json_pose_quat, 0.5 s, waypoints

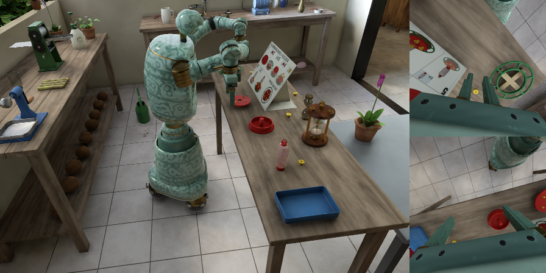R 307 -454 242, 0 0 -100, 0 100 0, 110. L 469 215 168, 0 -1 -100, -54 84 0, 22. Base. Camera 141 -1581 845, 3 81 -58, 100 -7 -5
{"right": {"position": [0.307, -0.454, 0.242], "rotation": [0.001, 0.000, -1.000, 0.000], "gripper": 0.110}, "left": {"position": [0.469, 0.215, 0.168], "rotation": [0.003, 0.281, -0.960, 0.003], "gripper": 0.022}, "base": [0.000, 0.000, 0.000]}

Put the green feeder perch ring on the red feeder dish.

{"left": {"position": [0.494, 0.320, 0.091], "rotation": [0.001, 0.404, -0.915, -0.003]}}
